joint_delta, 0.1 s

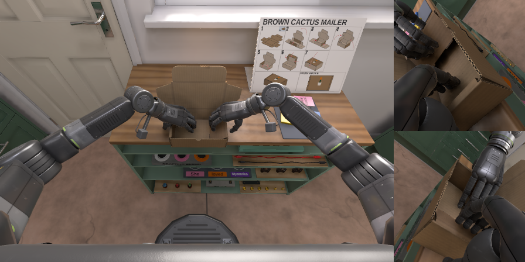R joints 42 36 -48 88 88 -65 -57, 458 -101 838, 4 16 -99, 7 98 17, 55, tips 15 13 125, 21 83 126, 4 84 125, -12 81 122, -27 83 110. L joints 49 32 -62 88 75 -57 -58, 481 72 808, 25 1 -97, 6 100 3, 95, tips 15 8 124, 21 -101 126, 4 -103 125, -12 -103 122, -28 -101 104. Torso joints 320. Base. Head 0 55. Camera 74 -1 1400, 55 0 -83, 0 -100 0

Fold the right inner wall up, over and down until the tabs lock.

R505499469533417518547492t500506499i500496500m500496500r500496500l500496499 L501498493496490494503497t500500501i503504501r500500500l500499499 B500500500
